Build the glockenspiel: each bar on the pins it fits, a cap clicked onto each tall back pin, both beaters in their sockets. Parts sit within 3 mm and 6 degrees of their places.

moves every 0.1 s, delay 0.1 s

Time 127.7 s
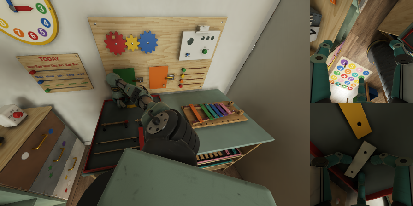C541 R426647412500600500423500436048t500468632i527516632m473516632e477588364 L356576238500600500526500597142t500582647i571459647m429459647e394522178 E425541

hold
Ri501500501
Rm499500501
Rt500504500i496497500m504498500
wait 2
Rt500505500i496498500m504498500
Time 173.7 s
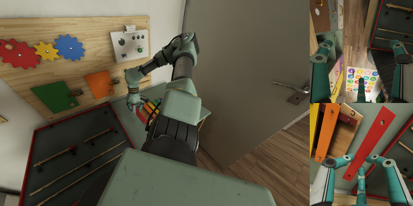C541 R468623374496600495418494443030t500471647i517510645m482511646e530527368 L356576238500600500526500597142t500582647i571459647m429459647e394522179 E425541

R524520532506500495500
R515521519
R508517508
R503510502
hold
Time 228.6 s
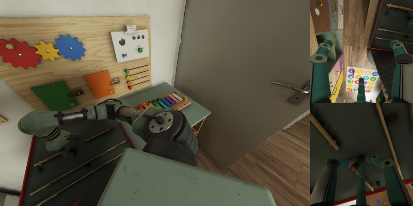C541 R388639311500600500458500409024t500480646i517510647m483510647e450595343 L356576238500600500526500597142t500582647i571459647m429459647e394522179 E425541

R501512499e501513492
Re500509493
hold
hold
hold
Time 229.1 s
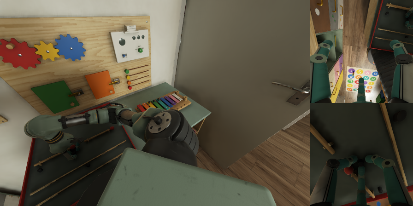C541 R389643311500600500458500409024t500480646i517510647m483510647e451598341 L356576238500600500526500597142t500582647i571459647m429459647e394522179 E425541

hold
Rt500505500i495497500m504497500
hold
Rm504497500
Rt500505500i495497500m505497500
Ri495497500m505497500
Rt500501500i495497500m501500500
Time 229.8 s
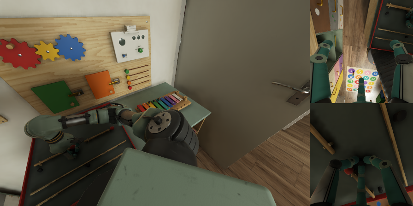C541 R389643311500600500458500409013t500485647i512507647m487507647e451598341 L356576238500600500526500597142t500582647i571459647m429459647e394522179 E425541

Rt500503498i494497497m506497497
Rt500510494i487492491m513492491
Rt500516491i481489486m520488486
Rt500516491i481489486m521488486
Rm520489487
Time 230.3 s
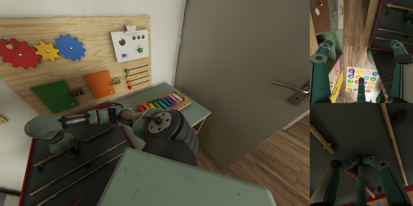C541 R389643311500600500458500409009t500487646i510506646m489506646e451598341 L356576238500600500526500597142t500582647i571459647m429459647e394522179 E425541

Rt500515492m519489488
hold
Ri482488487
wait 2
R501484500
R503469502
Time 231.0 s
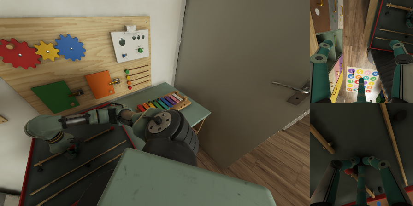C541 R389643311500600500458500409009t500487646i509506646m489506646e451598341 L356576238500600500526500597142t500582647i571459647m429459647e394522179 E425541

R510451508
R519445514
R529451523496500504500
R536463529491501509500e545492538
R545479537487501512500
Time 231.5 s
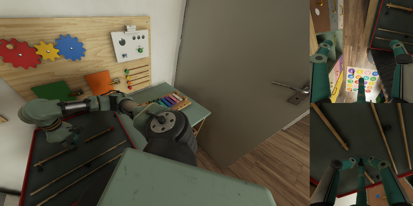C541 R396624317496600497458495410009t500487646i509506646m489506646e457585354 L356576238500600500526500597142t500582647i571459647m429459647e394522179 E425541

R551489543486501514500
R556495547486501514500
R557498548487501514500e597513526
R554498545488501512500i483488487m518488488e595501521
R550498541490501511500e587491515
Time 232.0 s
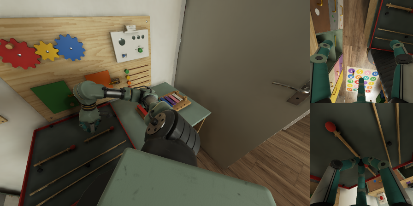C541 R417622335476594477460469414009t500487646i509506646m489506646e494590367 L356576238500600500526500597142t500582647i571459647m429459647e394522178 E425541

R544498536491501510500
R538498532492500509500
R534499528493500507500
R532499527494500507500e548484498
R535499529495501506500e545495493
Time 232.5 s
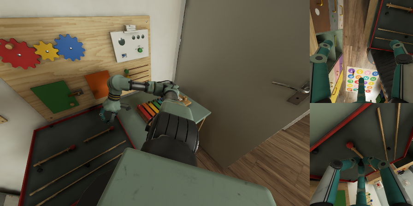C541 R432621349465587467464455419009t500487646i510505646m489506646e522583370 L356576238500600500526500597142t500582647i571459647m429459647e394522179 E425541

R540499533495501505500
R546499538
R551499542502501498500
R555498544506501493500
R556498545509501490500
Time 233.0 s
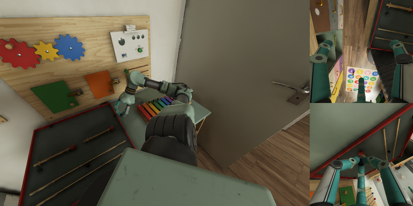C541 R450621364462586466464452420009t500487646i510505646m489506646e538585364 L356575238500600500526500597142t500582647i571459647m429459647e394522178 E425541

R556497546510501488500
R556497546510501488500
R556498547510501488500
R556498547509501489500
R556498547509501489500
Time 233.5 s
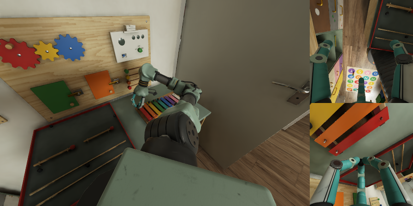C541 R473621384475594478456469416009t500487646i510505646m489506646e546582362 L356576238500600500526500597142t500582647i571459647m429459647e394522179 E425541

R556498546509501489500
R556498546510501489500
R556498546510501489500
R556499546510501489500
R556499546510502488500e498502500
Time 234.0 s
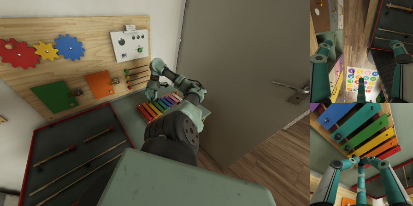C541 R495621404489599490452486413009t500487646i510505646m489506646e550580361 L356576238500600500526500597142t500582647i571459647m429459647e393522179 E425541

R552503543509502489500
R542511535508501491500
R530518524
R517520513503500497500
R507515505
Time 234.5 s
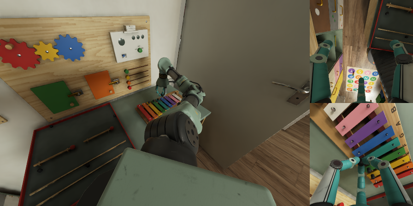C541 R512626418499600499450499413009t500487646i510505646m489506646e548584360 L356576238500600500526500597142t500582647i571459647m429459647e393522178 E425541

R502508501
R501503499t499516492i483489489m518488488
hold
hold
R500499499
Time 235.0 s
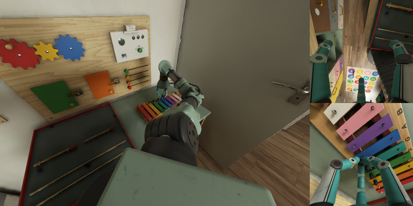C541 R512629419500600500450500413009t500487646i510505646m489506646e547586360 L356576238500600500526500597142t500582647i571459647m429459647e393522178 E425541

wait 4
R501500498
R501502498
R501505498
R500505499
R501506499
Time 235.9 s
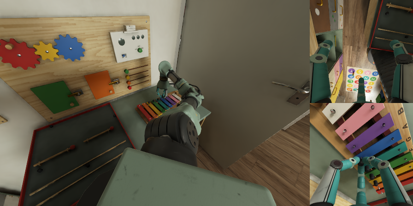C541 R512630418500600500450500413009t500487646i510505646m489506646e547588359 L356576238500600500526500597142t500582647i571459647m429459647e393522178 E425541

R501505499
R501505498
R500503499
R500501499
hold
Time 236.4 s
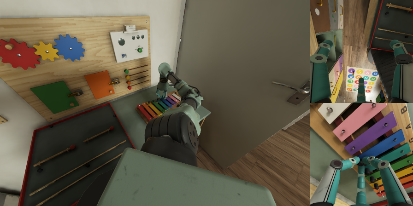C541 R512633418500600500450500413009t500487646i510505646m489506646e547589359 L356576238500600500526500597142t500582647i571459647m429459647e393522179 E425541

hold
Rt499511494i489492493m512492493
Rt500503499i497498499m503498499
Rt500499500i501501500m499500500
Rt500498500i502501500m498501500
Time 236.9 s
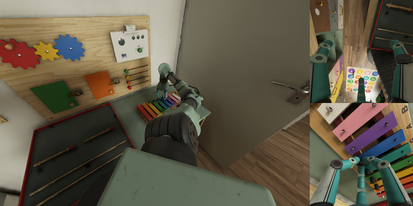C541 R512633418500600500450500413011t500486646i511506647m488506647e547589359 L356576238500600500526500597142t500582647i571459647m429459647e393522179 E425541

Rt500497499i503502499m497501499
Rt500496500i505503500m496502500
Rt500495500i505503500m496502500
Rt500497500m497502500
R501497499t500499500m499502500
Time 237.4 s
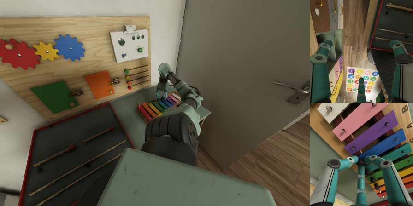C541 R512633418500600500450500413022t500480646i516509646m484508646e547589359 L356576238500600500526500597142t500582647i571459647m429459647e393522178 E425541

R501494499
R500490499
R500487499
R499487498
R499490499
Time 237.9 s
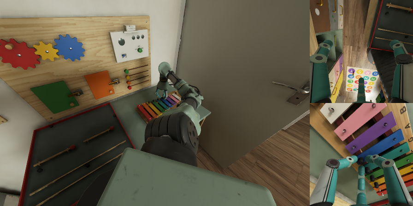C541 R512630419500600500450500413024t500480646i517510646m483510646e547587359 L356576238500600500526500597142t500582647i571459647m429459647e393522178 E425541

R500494499
hold
hold
R501496498t500504500i496498500m504498500
R501495498
R501494499t500504500i496498500m504498500
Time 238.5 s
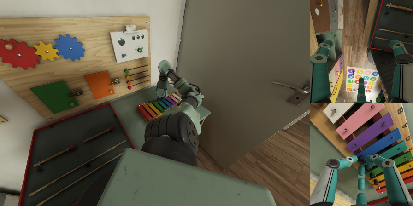C541 R512629418500600500450500413021t500482646i516509647m484509646e548586360 L356576238500600500526500597142t500582647i571459647m429459647e393522178 E425541

Rt500504500i496498500m504497500
Rt500504500i496498500m504497500
R500499499t500504500i496498500m504497500
R500503498t500504500i496497500m504498500
R500507498t500504500i496497500m504498500
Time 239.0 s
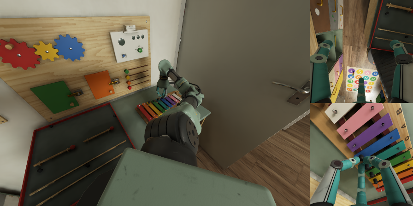C541 R512628419500600500450500413008t500488646i510506647m490506647e547586360 L356576238500600500526500597142t500582647i571459647m429459647e393522178 E425541

R501510498t500504500i496497500m504498500
R501511499t500504500i495497500m504497500
R501512499t500503498i494497497m505497497
R501515499t500504497i492496495m507496495
R501516499
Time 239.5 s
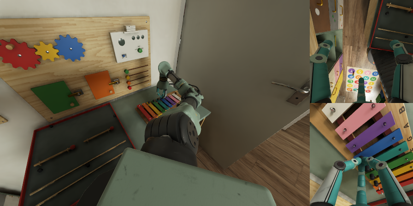C541 R512630419500600501450501413001t500491646i508504647m493504647e547588360 L356576239500600500526500597142t500582647i571459647m429459647e393522180 E425541

R501513499
R502507499
R502499499
R502492499
R501486499
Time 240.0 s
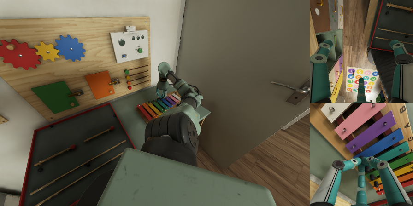C541 R512631419500600500450500413001t500491645i508504646m493504646e547587360 L356576239500600500526500597142t500582647i571459647m429459647e393522180 E425541

R501485499t500504499
hold
Rt500504499i493496496
Rt500501501i498499500m501499501
Rt500503501i497498501m503498501
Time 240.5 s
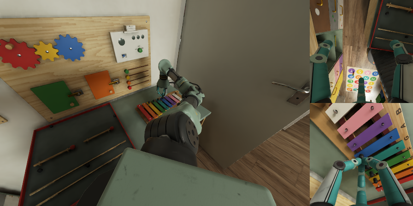C541 R512627419500600500450500413000t500493646i507504646m494504646e548585360 L356576238500600500526500597142t500582647i571459647m429459647e393522179 E425541

hold
Rt500507496i490494494m510494494
R497492495500500501500t500504496i493496494m507496494
R492484491499500502500t500496498i501501497m498501497
R479482481496500504500t500489500i509506499m490505499
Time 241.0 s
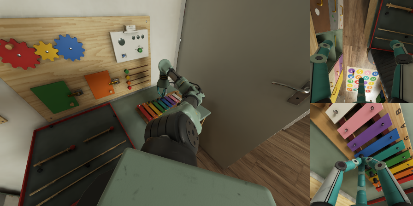C541 R512626418500600500450500413000t500492646i507503647m494504647e548584360 L356576238500600500526500597142t500582647i571459647m429459647e393522178 E425541

R464487469494501506500t500488501i510506500m489506500
R452493459492501508500
R447497454491501509500m495503501
R446498452490501510500
R445499452490501510500
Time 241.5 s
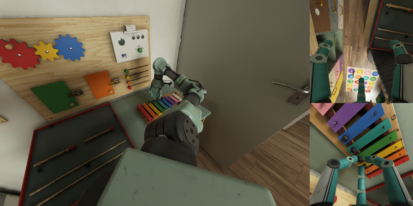C541 R495623405491599491450488414023t500480647i516509646m483509646e549580361 L356576238500600500526500597142t500582647i571459647m429459647e393522179 E425541

R445499453490502510500
R445498453490501511500e487505505
R445498453490501511500e484506506
R445498453490501511500
R445499453490502510500
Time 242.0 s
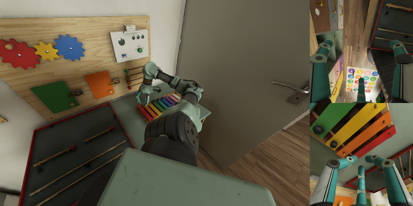C541 R472623385477595478452469418023t500480647i517510647m483510646e544582363 L356576238500600500526500597142t500582647i571459647m429459647e394522179 E425541

R445499453490502510500
R445498453490501510500
R445498453491501510500
R445498453492501509500e473499510
R445498453494502508500e469496511
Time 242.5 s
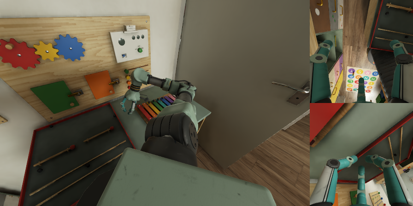C541 R449623366465587466455452424023t500480647i517510647m483510646e536582367 L356576238500600500526500597142t500582647i571459647m429459647e394522179 E425541

R450498458497501504500e466489513
R458498465500501500500
R466498471503501497500e462494510
R469498474504501496500e459515503
R465498470505501495500e448532497
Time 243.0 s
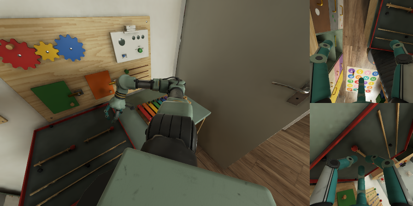C541 R431623350463586464455450426023t500480647i517510647m483510646e522579371 L356576238500600500526500597142t500582647i571459647m429459647e394522179 E425541

R459498465506501494500e435536493
R452498460507501493500e422531490
R447497456508501492500e414523486
R444496453509502492500e409513481
R443495452509502491500e407506475
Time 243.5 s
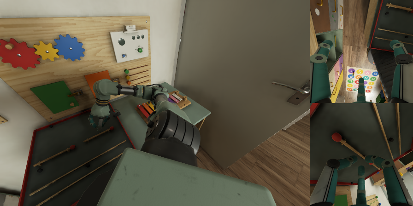C541 R413623335471592472449461423023t500480647i517510647m483510646e492590367 L356576238500600500526500597142t500582647i571459647m429459647e394522179 E425541

R443496451509502491500e409500469
R443496451509501491500e412495463
R443497451509501491500e416490457
R443497451509501492500e420485452
R444498451508502492500e424484445
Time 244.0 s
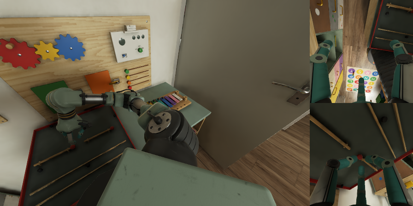C541 R390623316483597484444478420023t500480647i517510647m483510646e456588352 L356576238500600500526500597142t500582647i571459647m429459647e394522179 E425541

R444498451508502492500e429482439
R445498453509502491500e432480430
R446500454510501490500
R454508460508501491500
R465520468
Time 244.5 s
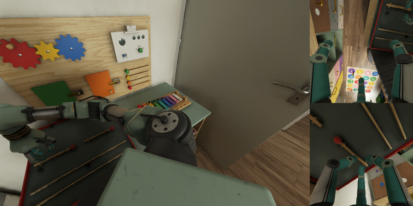C541 R367623298497600497440496420023t500480647i517510647m483510646e430579324 L356576238500600500526500597142t500582647i571459647m429459647e394522179 E425541

R479526480
R490524490
R497516497500500501500
R500508499
R502503500
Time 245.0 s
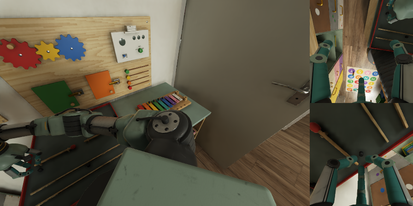C541 R359632291500600500440500420023t500480647i517510647m483510646e426582313 L357576238500600500526500597142t500582647i571459647m429459647e394522179 E425541

hold
hold
R502499500
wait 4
R502498500
R503498501
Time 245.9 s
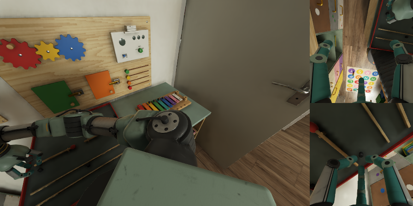C541 R359633291500600500440500420023t500480647i517510647m483510646e426582314 L357576238500600500526500597142t500582647i571459647m429459647e394522179 E425541

hold
hold
hold
R501500499
R501508500
R501518500
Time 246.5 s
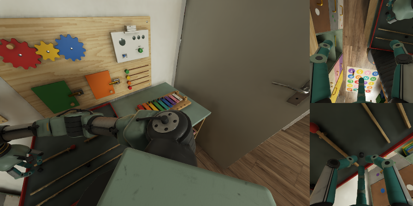C541 R359633291500600500440500420023t500480647i517510647m483510646e426582314 L357576238500600500526500597142t500582647i571459647m429459647e394522179 E425541

R501524500
R501524500
R501519500
R502512500
R502505500
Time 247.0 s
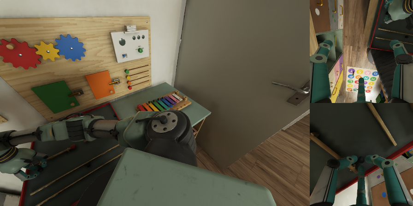C541 R359642291500600500440500420023t500480647i517510647m483510646e427587312 L357576238500600500526500597142t500582647i571459647m429459647e394522179 E425541

R502501500
hold
hold
hold
Rt500505500i496498500m504498500
hold
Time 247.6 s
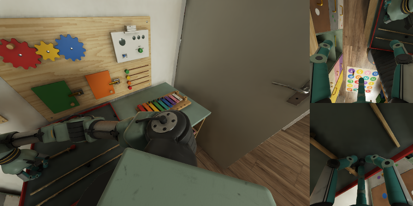C541 R359643291500600500440500420022t500481647i516509647m483509647e427587312 L357576238500600500526500597142t500582647i571459647m429459647e394522179 E425541

Rt500505500i496498500m504498500
Rt500505500i496497500m504498500
Rt500505500i496497500m504498500
Rt500505500i498499500m505497500
Rt500505497i493496496m507496496
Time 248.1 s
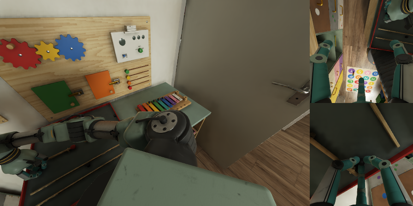C541 R359643291500600500440500420012t500487648i513507648m487507648e427587312 L357576238500600500526500597142t500582647i571459647m429459647e394522179 E425541

Rt500511493i485492490m515491490
Rt500516490i479488485m520488485
hold
Rt500515492i480490487m519490487
hold
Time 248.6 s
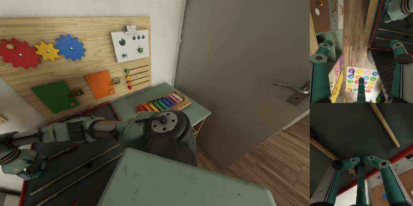C541 R359643291500600500440500420009t500488646i511506646m489506646e427587312 L357576238500600500526500597142t500582647i571459647m429459647e394522179 E425541

Ri481490488
hold
hold
R502485500
R504470501
R510452507
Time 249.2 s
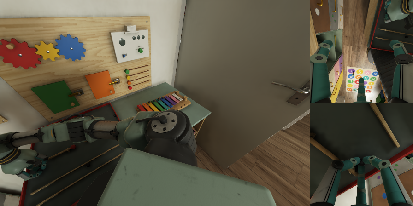C541 R359642291500600500440500420009t500488646i511506646m489506646e427586313 L357576238500600500526500597142t500582647i571459647m429459647e395522179 E425541

R519444514
R531449525497500503500
R542460533494500507500
R551476540491500509500
R556487544490500509500
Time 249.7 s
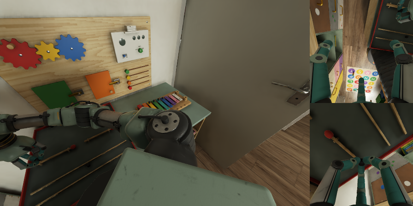C541 R369623299495600497440494420009t500488646i511506646m489506646e436581334 L357576238500600500526500597142t500582647i571459647m429459647e395522179 E425541

R559495546490500509500e565520562
R559498546491500509500e570521555
R559499546492500509500e573520548
R558499545492500508500e576515542
R558499545492500508500e580511537
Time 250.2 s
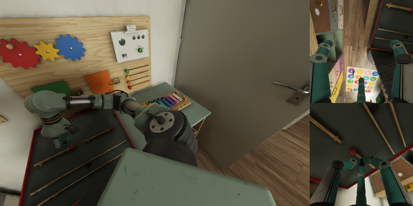C541 R391621317481597484442476422009t500488646i511506646m489506646e465589357 L356576238500600500526500597142t500582647i571459647m429459647e394522179 E425541

R558499545492500508500t500514492i480491488m520491488e583505532
R558499546492500509500e586500527
R557499545492500509500e587493522
R553499542492500508500e582487516
R549499538493499507500e576475513
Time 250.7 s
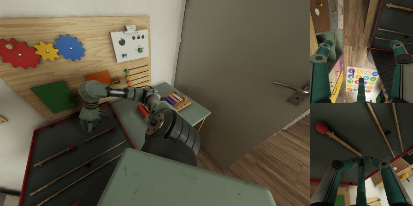C541 R414621336470591472446460426009t500489646i511507646m489506646e501588369 L356576238500600500526500597142t500582647i571459647m429459647e394522179 E425541

R543499534494499506500
R538499529495500505500
R532499525496500505500e545473502
R529499522496500504500e537489497
R532499524497499504500e534508491
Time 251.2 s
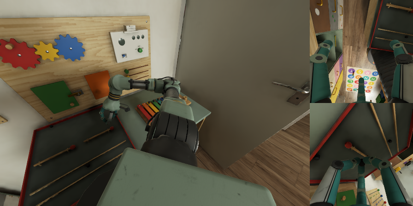C541 R430621349462586465450449430009t500489645i511507646m489506646e524576371 L356576238500600500526500597142t500582647i571459647m429459647e394522179 E425541

R541499530i480490487m521492487e534520486
R550499537501500499500e535521484
R555498542504500496500
R556498544506501493500
R556497544508500491500
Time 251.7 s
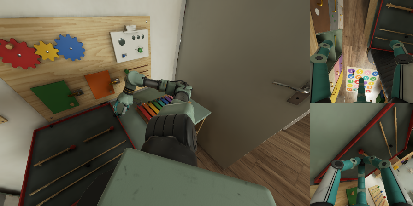C541 R447621363462585464451448430009t500489645i511507646m489506646e538583365 L356576238500600500526500597142t500582647i571459647m429459647e394522178 E425541

R556497543509500490500
R556498543509500490500
R556498544509500491500
R556498544508500491500
R556498544508500490500t500512494
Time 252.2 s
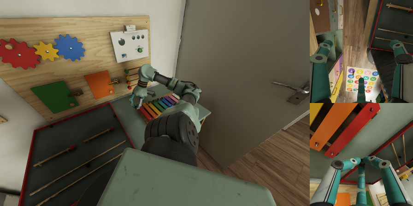C541 R470621382472593475445463425009t500489645i511507646m489507646e547582362 L356576238500600500526500597142t500582647i571459647m429459647e394522179 E425541

R556498544509500490500
R556498544509500490500
R556499544509500490500
R556499544509500490500
R556499543509500490500
